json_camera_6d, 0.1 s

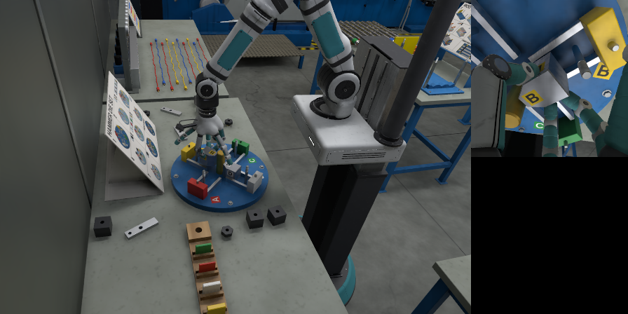R -97 -25 1211, -2 80 60, 50 -51 70, 38, tips 0 -33 146, 112 -37 129, 13 21 145, -13 20 146, -112 -37 129. Base. Camera 835, 8 -78 -62
{"arm": {"position": [-0.097, -0.025, 1.211], "rotation": [-0.863, -0.320, 0.390, 0.504, -0.509, 0.698], "gripper": 0.038, "thumb": [0.000, -0.033, 0.146], "index": [0.112, -0.037, 0.129], "middle": [0.013, 0.021, 0.145], "ring": [-0.013, 0.020, 0.146], "little": [-0.112, -0.037, 0.129]}, "base": [0.000, 0.000, 0.000]}

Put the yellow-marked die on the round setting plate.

{"arm": {"position": [-0.096, -0.022, 1.213], "rotation": [-0.863, -0.319, 0.391, 0.504, -0.507, 0.699], "gripper": 0.023, "thumb": [0.000, -0.004, 0.131], "index": [0.112, -0.037, 0.130], "middle": [0.016, 0.000, 0.137], "ring": [-0.015, -0.005, 0.135], "little": [-0.112, -0.037, 0.129]}, "base": [0.000, 0.000, 0.000]}
